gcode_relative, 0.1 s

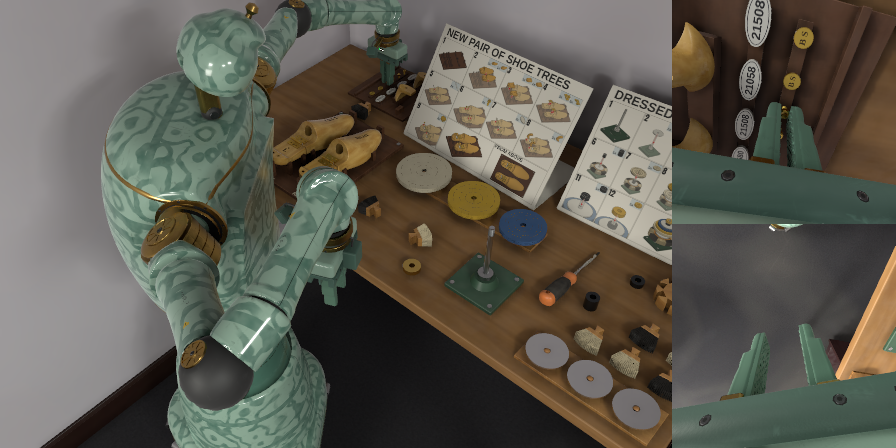R 325 -249 1118, 0 0 -100, 21 98 -1, 30. L 332 729 882, 1 -1 -100, -79 61 -1, 8. Base. Camera 471 -949 1982, -13 70 -71, 99 13 -6

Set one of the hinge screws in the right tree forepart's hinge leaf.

T2 G91 G1 X0.2 Y0.1 Z10.7 A0.0 B0.0 C0.0 S0.0
